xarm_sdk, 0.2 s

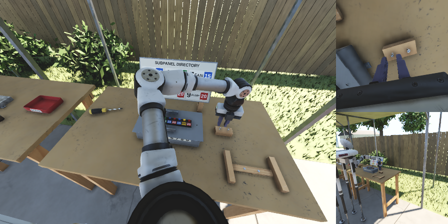R 702 -196 76, 0 0 -100, -6 -100 0, 22. Base. Head 10 46. Camera 249 14 584, 69 12 -72, 18 -98 0
arm.set_servo_cartesian([701.7, -195.7, 75.6, 179.8, 0.3, -3.2])
arm.set_gripper_position(168)
base.move(0.0, 0.0, 0.0)
head.move(10.3, 45.8)

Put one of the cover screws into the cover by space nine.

arm.set_servo_cartesian([699.5, -196.0, 58.3, 179.8, 0.3, -3.3])
base.move(0.0, -0.1, 0.0)
